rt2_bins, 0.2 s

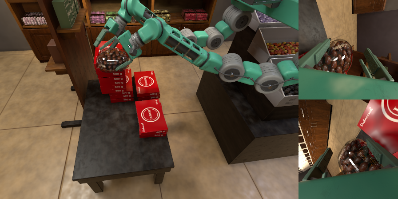R 765 -284 480, 69 16 -70, -57 -48 -67, 104. L 750 -144 499, 82 -17 -55, 45 -42 79, 104. Base. Camera 804 532 940, -24 -63 -74, -95 32 3

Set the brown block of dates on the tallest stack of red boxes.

0 128 128 128 128 128 128 0 128 128 128 128 128 128 0 127 122 126
